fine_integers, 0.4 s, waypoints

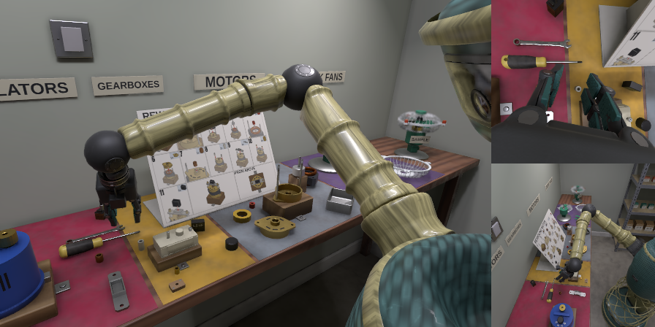R 770 -167 118, 33 -33 -88, -68 -73 1, 44. Camera 175 270 518, 45 -82 -35, -87 -49 2
76987,-16700,11788,26801,-10576,6571,4412

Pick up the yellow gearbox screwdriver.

81710,-13596,10643,21892,-17426,5170,4414
